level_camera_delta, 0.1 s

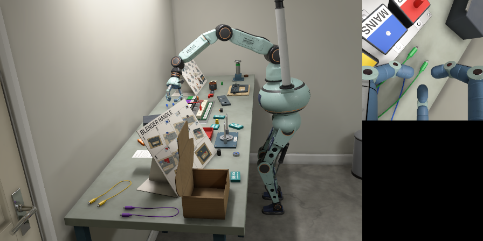R -120 674 2214, -23 82 -52, -96 -28 -1, 30, tips 0 -23 133, 20 11 133, -20 11 133. Base. Camera 1629, -3 34 94, 100 9 0

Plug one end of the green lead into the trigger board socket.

R493528481496492503501t500500500i500500500m500500500 B500500500
